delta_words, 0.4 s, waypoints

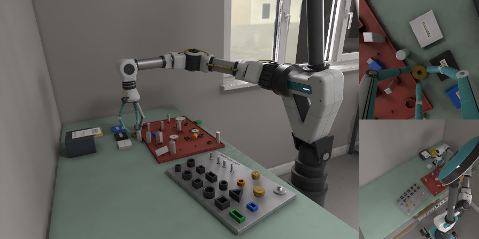R -236 428 1058, 0 100 0, -80 0 60, 41, tips 0 -27 200, 23 13 200, -24 13 199. Base. Camera 1301, -2 34 94, 100 5 0

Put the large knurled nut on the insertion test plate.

R left 1 down 11 open 1t500500500i500500500m500500500 B500500500
